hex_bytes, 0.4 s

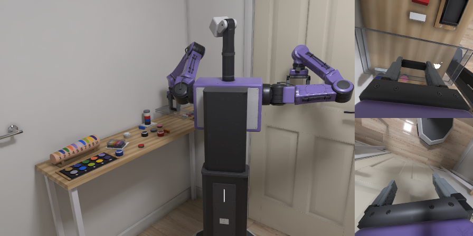R 661 477 1753, 0 100 0, -97 0 23, 94. L -50 655 2076, 0 100 1, 73 1 -68, 60. Base. Camera 756, -2 33 94, 100 5 0

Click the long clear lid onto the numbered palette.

80080080080080080000047D88562C807806A1677B800800800
